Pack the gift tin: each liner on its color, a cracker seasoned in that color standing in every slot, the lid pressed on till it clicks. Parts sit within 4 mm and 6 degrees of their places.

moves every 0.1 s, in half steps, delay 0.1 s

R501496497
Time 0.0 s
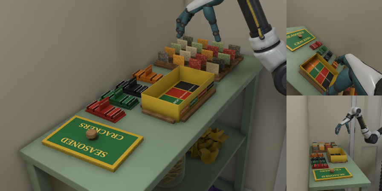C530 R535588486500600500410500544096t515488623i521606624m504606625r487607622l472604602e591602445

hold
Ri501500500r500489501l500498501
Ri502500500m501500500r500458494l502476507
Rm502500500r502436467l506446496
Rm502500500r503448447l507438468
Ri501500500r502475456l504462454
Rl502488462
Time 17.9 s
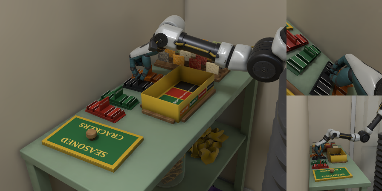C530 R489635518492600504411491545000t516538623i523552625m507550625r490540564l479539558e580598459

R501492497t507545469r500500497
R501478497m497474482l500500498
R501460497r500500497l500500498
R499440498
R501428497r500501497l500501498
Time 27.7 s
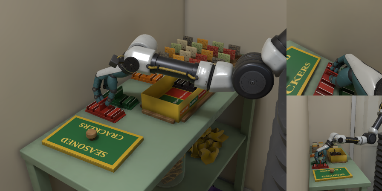C530 R461635478479597486420491559012t515534625i524561625m506561625r490540566l479539560e562596434

Rt500505500i500496500m500496500
Rt500505500i500496500m500496500
Rt500505500i500496500m500495500
Rt500503500i499495500m500495500
Rt501510496i498496498m500496498
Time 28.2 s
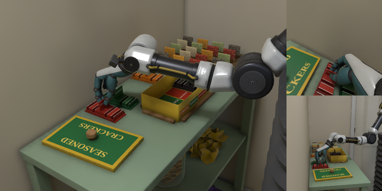C530 R461635478479597486420491560002t515539625i524556626m506556626r490540566l479539560e562596434

Rt504531485i496487494m499488493r500500498l500500498
Rt507546469i495479488m498480486r500500497
Rt508549465i495475486m498477484l501500497
R501492497i495474486r500500497
R501478497t508547466r500500497l501500497
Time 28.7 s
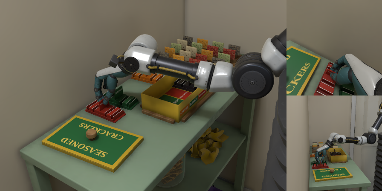C530 R461635478479597486420491560000t515542624i523555625m506555625r490540563l479539557e562596434

R501458497500498500500
R506436500r500500497l500500498
R516422503l500500498
R537420509
R558428517r500501497l500501498
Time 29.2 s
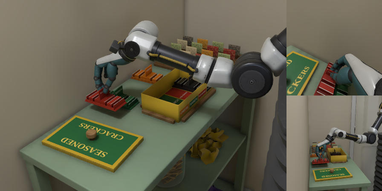C530 R463623479479597486420491559000t515543624i523555625m506555625r490540559l479539554e562595434

R584450525
R601470532
R612488534
R615492536r499501499l500501499
R616496538
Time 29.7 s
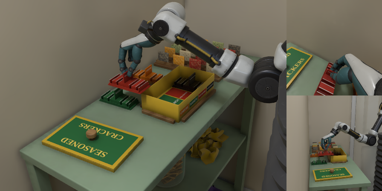C530 R485615486479597486420491559000t515543624i523555625m506555625r490541557l479540552e575602440

R616496538
R616498538t508546467r500502499
R615498536
R610496533
R603496531
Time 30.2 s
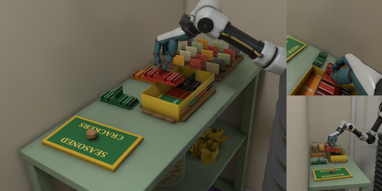C530 R512615495479597486420491559000t515543624i523555625m506555625r490543556l478541551e606605458

R579500522
R556508515
R527508506
hold
hold
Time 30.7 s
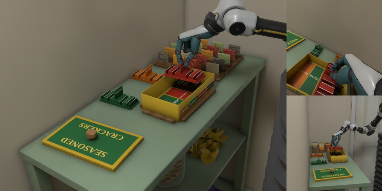C530 R527616500479597485420491559000t515543624i523555625m506555625r490543556l478541551e634590477

hold
hold
R500496500500498500500
hold
R499504498501500502500
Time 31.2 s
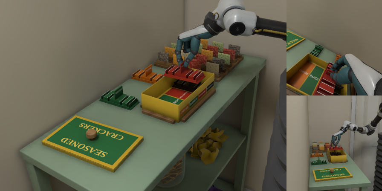C530 R527616500479597485419491558000t515543624i523555625m506555625r490543556l478541551e635589477

R501512497500502506500
R501524497500502506500
R499530498
R497542497
R496554495
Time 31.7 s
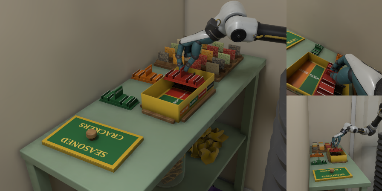C530 R528621500476596485420489559000t515543624i523555625m506555625r490543556l478541551e637590475

R496556493
R496550495
R499536498
R503526501
R503514501
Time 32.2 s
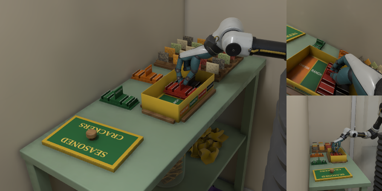C530 R527633499476596485420489559000t515543624i523555625m506555625r490543556l478541551e634598465

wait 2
Rt506541475i495478489m498479487
Rt502519492i498490496m499491495
Rt500499500i500501500m500501500
Rt500497500i500503500m500503500
Rt500496500i500505500m500504500
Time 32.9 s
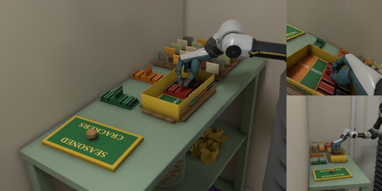C530 R527634500476596485420489559000t515541624i524556625m506556625r490543556l478541551e634598465

Rt500484500i501514500m500514500r500498504l500500502
Rt500482500i500515500m500515500r500499503l500499503
Rt500487500i500509500m500509500r500498507l501498506
Rt500495500i499502500r500500504
Rr500500504l500500503
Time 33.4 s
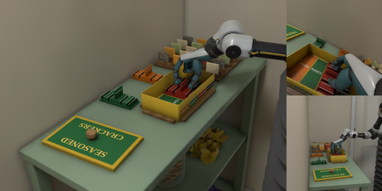C530 R528635500476596485420489559032t515523624i524571625m506571625r490541561l478540556e634598465

Rr500500502l500500502
R497482499r500500502l500500502
R497462499
R482438497500498500500r500499501
R461428496r500499501
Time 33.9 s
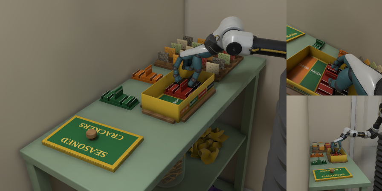C530 R527630500476596485420489559032t515523624i523570625m506570625r490541565l478539559e635597466

R424442493500498500500
R389466490501496497500r500500501
R367490487r500500501
R360496483501494496500
R362498484
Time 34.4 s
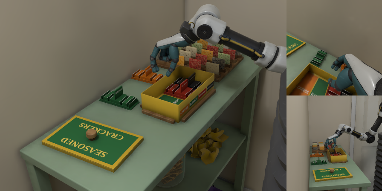C530 R505621498477596485418490557032t515523624i523570625m506570625r490540566l478540559e609604460

R365496486501496497500
R374506489502496499500
R387518489502496499500
R420532493
R458540495
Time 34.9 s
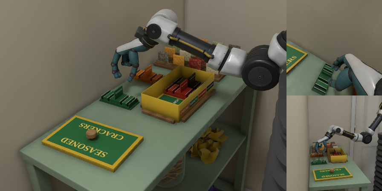C530 R475624495480597484416492553032t515523624i523570625m506570625r490540566l478540559e573599450

R489532499
R502516499500500500500
hold
hold
hold
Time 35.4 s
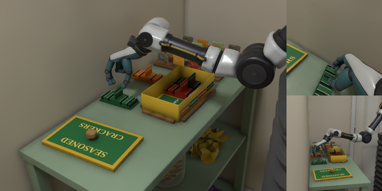C530 R472629495480597484416492553032t515523624i523570625m506570625r490540566l478540559e569597449

R501510497t500505500i500495500m500496500
R501520497501502502500
R503530497i500495500m500496500
R503524497t500504500i500495500m500496500
R501516497t500504500i500495500m500496500
Rt500504500i500495500m500496500
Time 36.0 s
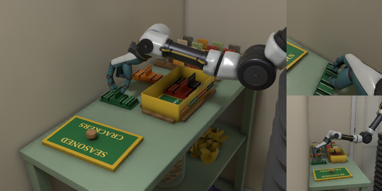C530 R472634495480597484416491554021t515528624i523564626m506565625r490540566l478540559e570597448

Rt500504500i500494500m500496500
Rt500504500i500495500m500496500
Rt500504500i500494500m500496500
Rt500504500i500494500m500496500
Rt500504500i500494500m500496500
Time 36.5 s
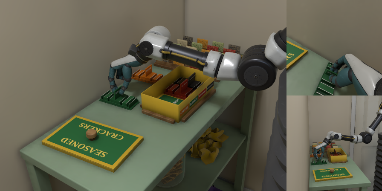C530 R472635495480597484416491554008t515535624i524556626m506559625r490540566l478540559e570597448

Rt499504500m500496500
Rt499500500i500498499m500495500
Rm500495500
Rt501512496i498492497m500497498r500500499
Rt504534484i496485493m499489492r500500497l501500498
